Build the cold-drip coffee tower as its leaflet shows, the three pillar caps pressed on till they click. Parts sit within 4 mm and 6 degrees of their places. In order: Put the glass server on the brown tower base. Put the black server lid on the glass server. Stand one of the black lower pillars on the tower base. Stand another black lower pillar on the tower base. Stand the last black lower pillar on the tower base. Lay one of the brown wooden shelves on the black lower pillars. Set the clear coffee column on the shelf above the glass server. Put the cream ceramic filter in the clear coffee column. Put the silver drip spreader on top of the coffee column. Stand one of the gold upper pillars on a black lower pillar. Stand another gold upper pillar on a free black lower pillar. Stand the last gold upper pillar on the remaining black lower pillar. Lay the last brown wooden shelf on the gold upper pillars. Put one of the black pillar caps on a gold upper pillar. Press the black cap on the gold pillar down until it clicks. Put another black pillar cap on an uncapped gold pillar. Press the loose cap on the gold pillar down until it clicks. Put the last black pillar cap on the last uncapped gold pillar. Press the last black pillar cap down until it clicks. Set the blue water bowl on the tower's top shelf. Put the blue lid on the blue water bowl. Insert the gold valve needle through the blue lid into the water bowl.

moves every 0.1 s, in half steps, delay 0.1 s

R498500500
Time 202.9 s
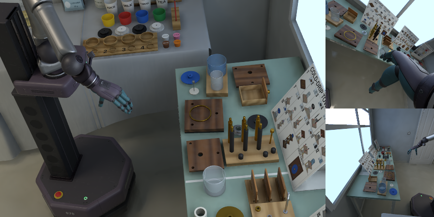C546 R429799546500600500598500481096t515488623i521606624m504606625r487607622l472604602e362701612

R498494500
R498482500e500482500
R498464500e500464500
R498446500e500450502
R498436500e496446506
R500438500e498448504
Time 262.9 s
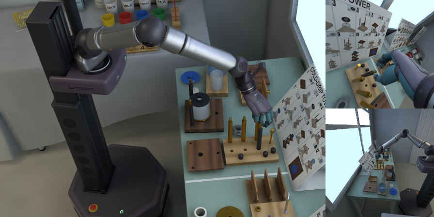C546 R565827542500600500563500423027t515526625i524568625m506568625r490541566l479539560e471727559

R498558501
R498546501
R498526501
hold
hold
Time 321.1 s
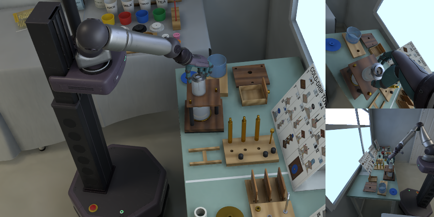C546 R509813594501600497588500548065t515506625i524586625m506586625r490541559l478540554e427710538

Rr500500504l500500502
Rt500501500r500500502
Rr500500502l501500502
Rr500500502l501500502
hold
Rl500500502
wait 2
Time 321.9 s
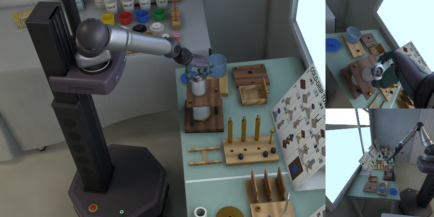C546 R509813594501600497588500548064t515507625i524587625m506586625r490540566l479539560e427709538

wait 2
R498478501t500498500i500502500m500502500
R496458501
R498436501
R498426501e456512477
R498430501e462522471
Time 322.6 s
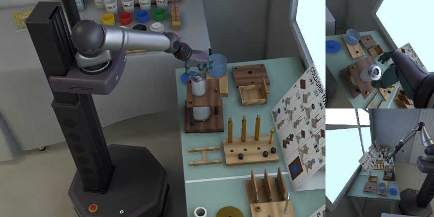C546 R509804594502600497588500548068t515506625i524588625m506588625r490540566l479539560e422710536

R498444501e472522476
R498466501
R498484501
hold
hold
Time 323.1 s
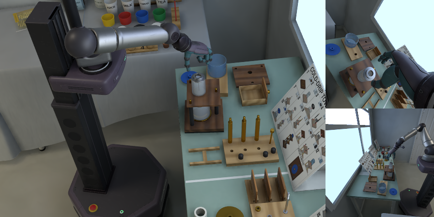C546 R509797594502600497587500548068t515506625i524588625m506588625r490540566l479539560e418713533

hold
R498498501499500498500
R503498501
R510494499500500494500
R523490498500502489500e505504496
R535484496503504484500e507506495
R546478499504504482500e511508496
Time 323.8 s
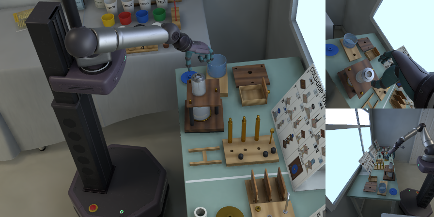C546 R511796594506600497588497548068t515506625i524588625m506588625r490540566l479539560e419713532

R554472498505504477500e512508498
R562464501507504472500e512508498
R567458504508502468500e514508497
R570452507511500466500e518510496
R570448511513498464500
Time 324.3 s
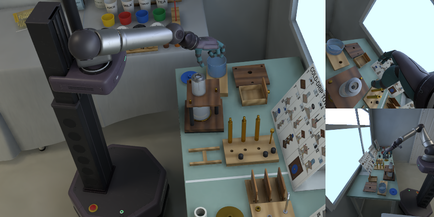C546 R525789594524597501586478545068t515506625i524588625m506588625r490540566l479539560e422715532

R569444516514494463500e522512496
R564440524514488463500e524514496
R558440531515484465500e526518495
R549442536516478469500e528522494
R537450540515472471500
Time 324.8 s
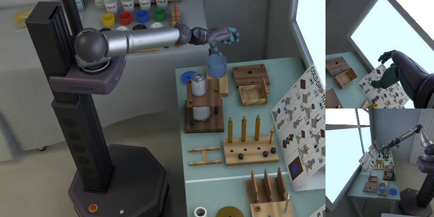C546 R541777599548587514574452547068t515506625i524588625m506588625r490540566l479539560e427717531

R527456541515468476500e529530492
R518466540512464479500e530534489
R510480535507462485500e529538487
R503494527503460490500e531544485
R498506511498460494500e526550482
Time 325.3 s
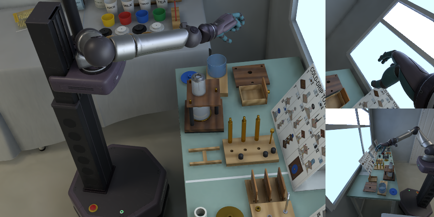C546 R547768608555576534552437558068t515506625i524588625m506588625r490540566l479539560e433724530

R495520493493462498500e522556479
R495534474487466500500e520564478
R497548456484472503500e517570477
R498562441479476507500e515572478
R497574427477480512500e514578478
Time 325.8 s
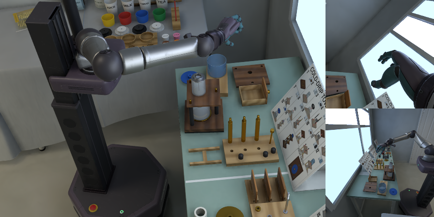C546 R546773606546578542536440572068t515506625i524588625m506588625r490540566l479539560e437734526

R498584416474486516500e508576480
R496594406473492518500e507578483
R495598402471498521500e506572487
R492600399473502525500e507568491
R490600400471504527500e504560494
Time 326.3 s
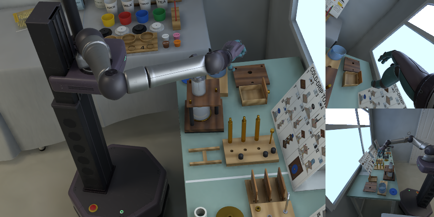C546 R545792588533589531534458584068t515506625i524588625m506588625r490540566l479539560e438751521

R486596401474506528500e505560496
R482592407474508528500e501552497
R480584414478510527500e501550497
R478574425479510524500
R479562433482510521500
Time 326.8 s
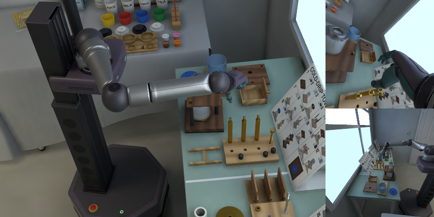C546 R541815564513599511545484588068t515506625i524588625m506588625r490540566l479539560e438765520

R481552445483510519500
R482540455486508515500
R487530469491506512500
R490518482494504508500
hold
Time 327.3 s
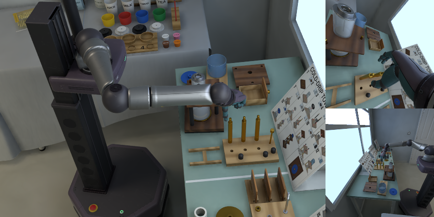C546 R537825553501600501551499586068t515506625i524588625m506588625r490540566l479539560e439764520

R497502499498500501500
hold
hold
hold
R497488503t500511500i500488500m500488500
R497482503
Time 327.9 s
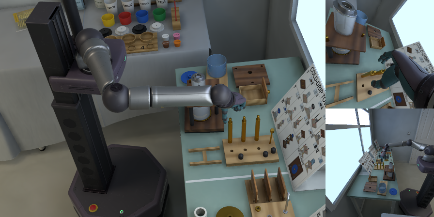C546 R537826552500600500551500586064t515507625i524586626m506586625r490540566l479539560e439763520

R497490503t500511500i500489500m500488500
R498506501t500510500i500488500m500488500
R498512501t500509500i500495500m500495500
Rt500504500i500494500m500495500
Rt500504500m500498500
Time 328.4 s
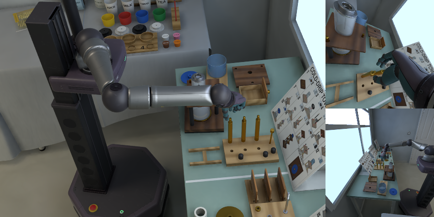C546 R537826552500600500551500586033t515523625i524570626m506570625r490540566l479539560e439763520

Rt500502499i500497499l500500499
Rt500508498i500495499m500495499r500500498l500500498
Rt500501500i500499500m500499500r500499500l501500500
Rr500500501
Rl500500501
Ri500501500m500501500
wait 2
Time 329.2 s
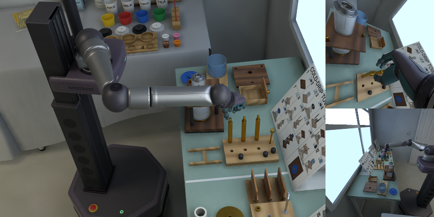C546 R537826552500600500551500586027t515525625i524567625m506568625r490540566l478539560e439763520

R499518503
R501540502
R501558502
R500562500
R498554501e508536504
R498542501
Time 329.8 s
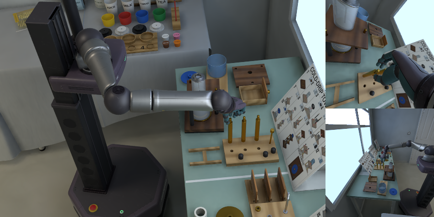C546 R537835552500600500551500586027t515525625i524567625m506568625r490540566l478539560e440769521

R497524503
hold
R498502501
Rt500506500i500496500m500495500
hold
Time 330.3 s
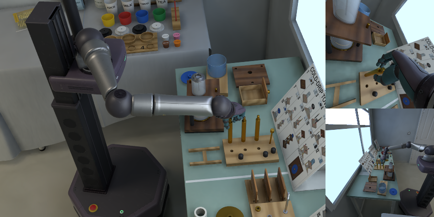C546 R537840552500600500551500586027t515526625i524567625m506568625r490540566l478539560e440771521

Rt500506500i500495500m500495500
Rt500505500i500495500m500495500
Rt500505500i500495500m500495500
Rt500505500i500495500m500495500
Rt500500499i500495500m500500499
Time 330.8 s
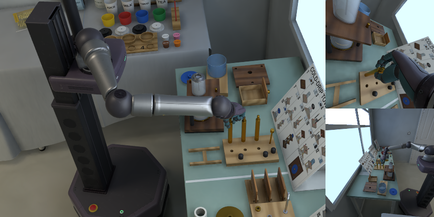C546 R537840552500600500551500586013t515533625i524560626m506560626r490540566l478539560e440771521

Rt500506498i500499499m500498499r500500499
Rt500511497i499498499m500496498r500500497l501500498
Rt500509498i499499499m500497499
Rm500496498r500500497l501500497
Rt501506498i499497499r500500497
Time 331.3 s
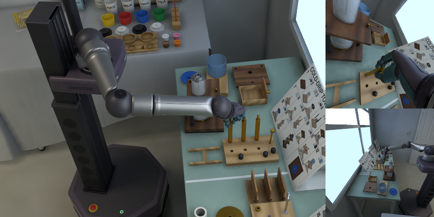C546 R537840552500600500551500586011t515534625i524560626m507560626r490540564l479539558e440771521

Rr500500497l500500498
Rr500500497l500500498
hold
Rt500507498r500501498l500501498
hold
R499490503
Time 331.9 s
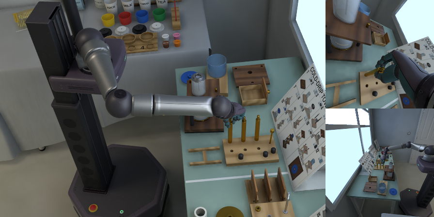C546 R537840552500600500551500586011t516534624i523560625m507560625r490541559l479540554e440771521

R499476503r499501499l500501499
R499462503
R498450501
R491442505
R477432514500498500500t500508498i500496499r500501499e480464492
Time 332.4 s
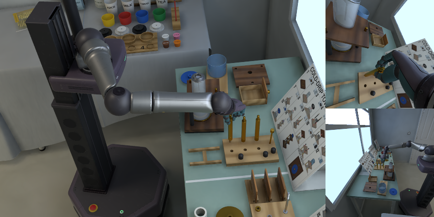C546 R537834552500600500551500586011t516534624i523560625m507560625r490542558l478541553e440768521

R459424527500494500500t500509498m499495499l500500499e468462488
R439416538500492500500r500501498
R426410548500490500500l500500498
R416412551500488500500
R415412553501488502500
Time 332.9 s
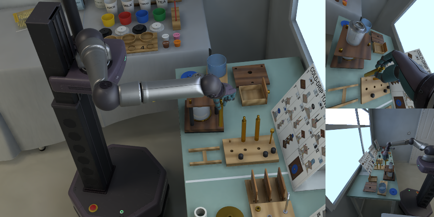C546 R527817559501600500547500588011t516534625i524559626m506560626r490543556l478541551e432758518

R415412553501488502500e443448495
R416410555501488502500e444454497
R415410553500488500500
R415410553500488500500
R416412555501488502500
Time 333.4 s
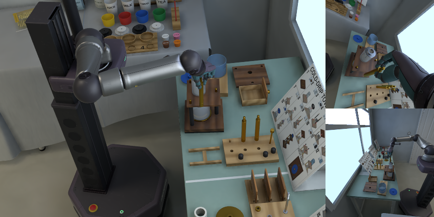C546 R507796571501600499538500592011t516534625i524559626m506560626r490543556l478541551e416744517

R420416560501488502500
R424422567503486501500e465466508
R438438577503486501500e484474508
R456462586501486502500e509480507
R486494592500486500500
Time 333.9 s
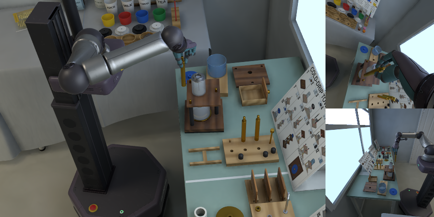C546 R492781586500600500529500596011t516534625i524559626m506560626r490543556l478541551e410736519

R513524597500486500500
R532544595500488500500
R538552588500490500500
R532550573500492500500
R523544553502494499500
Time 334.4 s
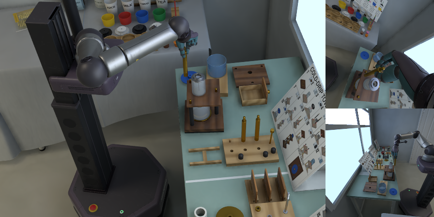C546 R498789605500600499521501598011t516534625i524559626m506560626r490543556l478541551e427734523

R513538531
R506536517e523520500
R503528508e514518497
Ri499496498m500495497
hold
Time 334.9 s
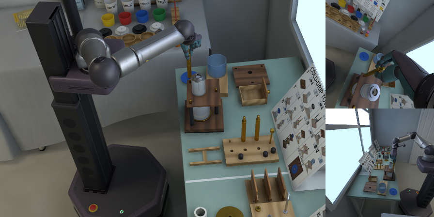C546 R500796610500600500519500598011t516534625i524559626m506560626r490543556l478541551e433737523

hold
hold
hold
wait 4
R497508499
R496516495
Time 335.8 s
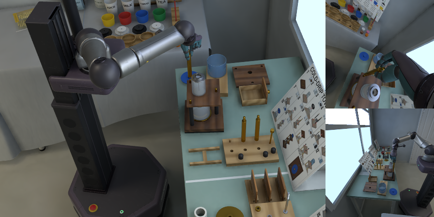C546 R500797610500600500519500598010t516534625i524559625m506560625r490543556l478541551e433738523

R496520495
R497518497
R498518501
R498516501
R498510501
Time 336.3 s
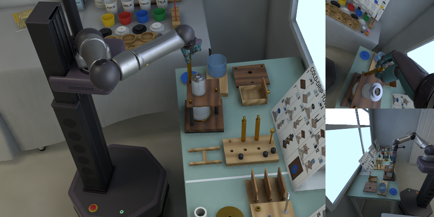C546 R500801609500600500519500598010t516534625i524559625m506560625r490543556l478541551e433739522

R498504501
hold
hold
R499510503498500501500
R498518505496500501500t499506498i499497499m500497499
R498518505t500502500i500499500m500499500
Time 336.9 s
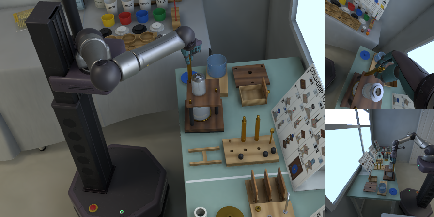C546 R500803609500600500519500598010t516534625i524559625m506560625r490543556l478541551e434739523

Rt500499500i500501500m500501500
Rt500497500i500503500m500503500
R497500499t500495500i500505500m500505500
Rt500494499i500507500m500506500r500499502l500500503
Rt500496500i500503501m500503500r500498506l500499503
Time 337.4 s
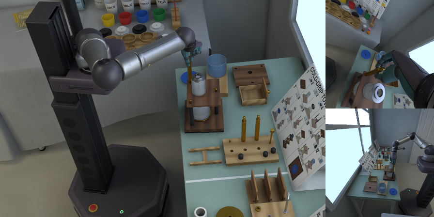C546 R500805609499600499519502598019t515530625i524563625m506564625r490543556l478541551e435739523

Rr500499504l501498506
Rl501499503
Rt500501500r500500502
Rl500500502
Rr500500502
Rr500500502
Ri500501500r500500502l501500502
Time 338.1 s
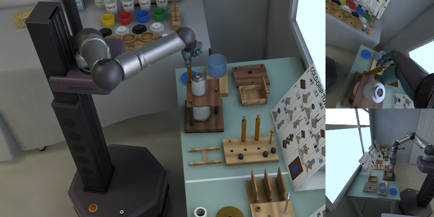C546 R500805609499600499519501598023t515528625i524565626m506566625r490541564l478539558e435739523

Rr500500502
R498486501t500498500i500503500m501502500
R498464501r500499501
R498440501r500499501e494480506
R498422501e489474506
R498422501e493474509
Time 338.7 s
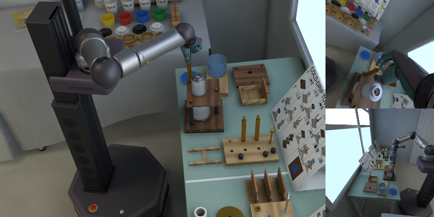C546 R500799609499600498519502598027t515526625i524568626m507568625r490540566l479539559e434737523

R500434500e494478506
R506458494
R516482479500502500500
R533504461500504500500
R548524445500508500500
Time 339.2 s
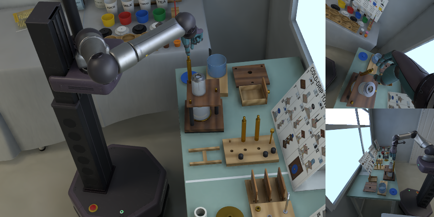C546 R503788606499600499520502598028t515526625i524568626m507568625r490540566l479539559e432734524

R564538429500510500500
R573548419500512500500e516544490
R577552413500512500500
R579556411499512498500
R579556411499512498500
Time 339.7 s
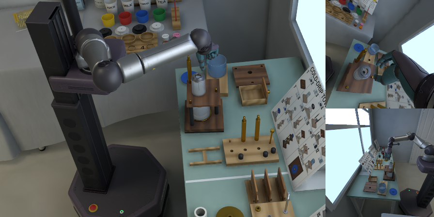C546 R519798589499600499528501596028t515526625i524568626m507568625r490540566l479539559e436743522

R579558411499512498500
R579556411499512498500e536550504
R579556411499512498500e539552507
R579558411500512500500e543552512
R579558411500512500500e549550519
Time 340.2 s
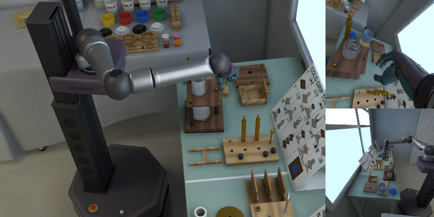C546 R536811570499600500537500593028t515526625i524568626m507568625r490540566l479539559e444753524

R576558416499512498500e555550523
R568556423499510498500
R553552439499508498500
R535550460499506498500
R519538481
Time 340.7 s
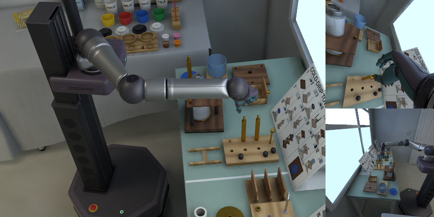C546 R550823554500600501543500590028t515526625i524568626m507568625r490540566l479539559e454763528

R506522494
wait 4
R498498501
hold
hold
hold
R498518501
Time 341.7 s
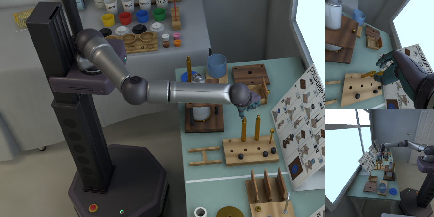C546 R551826553500600500544500590028t515526625i524568626m507568625r490540566l479539559e454764529

R500540500
R499558503
R499562503
R498554501
R498542501e504530505
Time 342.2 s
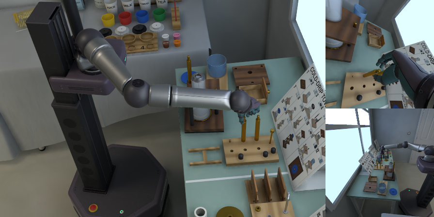C546 R551837553500600500544500590028t515526625i524568626m507568625r490540566l479539559e455770530

R498524501
hold
R498502501
Rt500507500i500493500m500495500
hold
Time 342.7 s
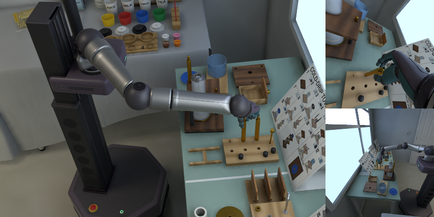C546 R551840553500600500544500590025t515527625i524567626m507567625r490540566l479539559e456772530

Rt500507500i500493500m500495500
Rt500506500i500492500m500494500
Rt500506500i500493500m500495500
Rt500501499i499497499m500494500
Rt500506498i499496498m499498499
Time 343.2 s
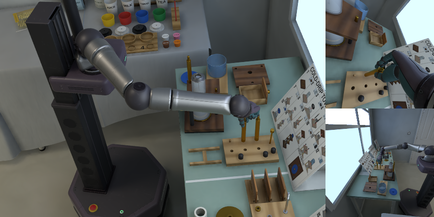C546 R551840553500600500544500590012t515533626i525558627m507560626r490540566l479539559e455772530

Rt501512496i499495498m499497498r500500497l500500498
Rt501513496
Ri499495498r500500497l501500497
Ri498494498m500495498r500500497
Rl501501498
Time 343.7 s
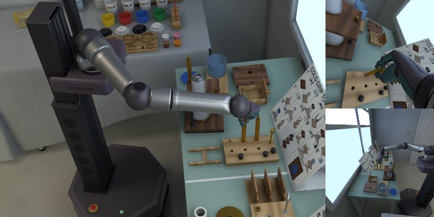C546 R551840553500600500544500590010t515535624i524558626m506561626r490540562l479540556e455772530

Rr500500497l500500498
hold
Rr500501497l500500498
R498490501
R498474501r500501498l500501498
R498458501
R499448503r500501498l500501498
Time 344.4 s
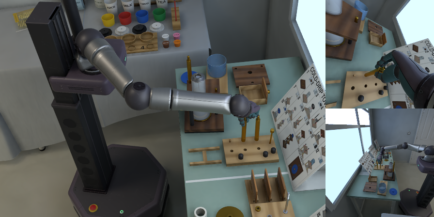C546 R551838553500600500544500590010t515535624i524558626m506561626r490541558l479540553e455771530

R489438506
R473428514500496500500
R452414521500492500500r499501499l500501499e462454475
R433406532500488500500e447452470
R419404539500488500500
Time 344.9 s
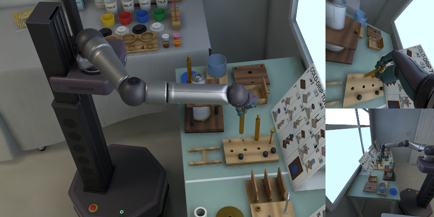C546 R548825555500600500542500591010t515535624i524558626m506561626r490542556l478541551e451763527

R412404544501486502500
R406408546501486502500
R402414547501484502500
R397422551500484500500e428456481
R392432553501484502500e426462484
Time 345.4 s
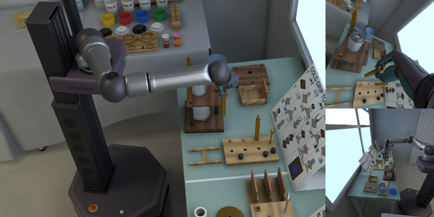C546 R527804565500600500531500595010t515535624i524558626m506561626r490542556l478542551e434749520

R390446554501486502500e427470486
R390458554501486502500e428476487
R401472550500488500500e435480491
R419484541503490501500
R442500529503492501500t502509498m500494497r500501500
